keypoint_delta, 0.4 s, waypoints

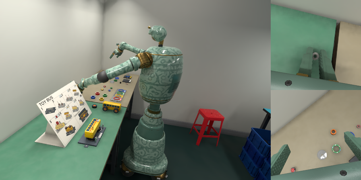R -213 393 1983, -52 77 38, 59 0 81, 110. L -509 688 1364, -60 80 9, 13 -1 99, 14. Base. Camera 720, 4 37 93, 99 -12 0

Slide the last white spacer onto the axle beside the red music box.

R500500500 L522431488497500488501500497 B500500500
